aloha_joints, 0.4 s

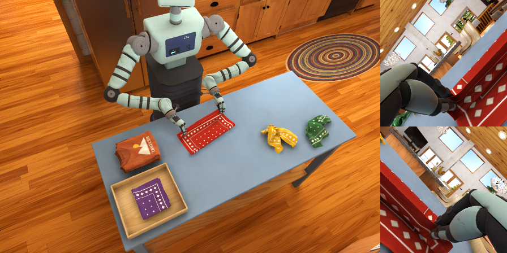R joints 36 56 -65 118 -6 -61 106, 492 -157 881, 53 13 -84, 82 19 55, 0, tips 12 32 106, 18 40 105, 3 40 106. L joints 51 43 -86 123 16 -115 140, 442 113 880, 54 4 -84, -84 -6 -54, 0, tips 14 -33 105, 18 -43 106, 5 -40 106. Torso joints 280. Base. Camera 1203 -503 2098, -50 27 -82, 43 90 3
[0.887, 0.759, -1.498, 2.142, 0.280, -2.000, 2.443, 0.00, 0.014, -0.033, 0.105, 0.018, -0.043, 0.106, 0.005, -0.040, 0.106, 0.635, 0.981, -1.126, 2.056, -0.100, -1.069, 1.851, 0.00, 0.012, 0.032, 0.106, 0.018, 0.040, 0.105, 0.003, 0.040, 0.106, 0.280, 0.000, 0.000, 0.000]

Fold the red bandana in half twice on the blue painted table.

[0.876, 0.751, -1.506, 2.136, 0.261, -2.010, 2.449, 0.00, 0.015, -0.057, 0.095, 0.016, -0.027, 0.099, 0.004, -0.032, 0.102, 0.621, 0.982, -1.126, 2.058, -0.123, -1.069, 1.856, 0.00, 0.015, 0.057, 0.095, 0.016, 0.027, 0.099, 0.004, 0.031, 0.102, 0.280, 0.000, 0.000, 0.000]
